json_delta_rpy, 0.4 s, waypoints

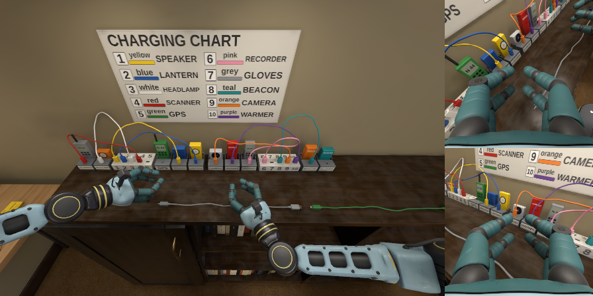R 465 -52 88, 91 42 -1, 41 -89 21, 18, tips 19 -17 131, 19 17 131, -19 17 131, -19 -17 131. L 476 213 113, 65 -62 -44, -75 -59 -30, 13, tips 19 15 131, 19 -15 131, -19 -14 131, -19 15 131. Base. Head 0 43. Camera 136 0 572, 73 0 -68, 0 -100 0

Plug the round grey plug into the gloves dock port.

{"right": {"position": {"x": -10.7, "y": -108.9, "z": 8.3}, "rotation": {"roll": -21.7, "pitch": 10.6, "yaw": 18.5}, "index": {"index_x": 0.0, "index_y": 0.3, "index_z": -0.5}, "ring": {"ring_x": 0.0, "ring_y": 0.0, "ring_z": 0.1}}, "left": {"position": {"x": -7.7, "y": 3.1, "z": -9.6}, "rotation": {"roll": 11.4, "pitch": 10.9, "yaw": -13.2}, "index": {"index_x": 0.0, "index_y": -0.2, "index_z": 0.1}, "middle": {"middle_x": 0.0, "middle_y": -0.5, "middle_z": -0.1}, "ring": {"ring_x": 0.0, "ring_y": -0.8, "ring_z": -0.4}}, "base": {"forward": 0.0, "left": -0.1, "turn_left": 0.0}, "head": {"pan": 0.1, "tilt": 0.0}}
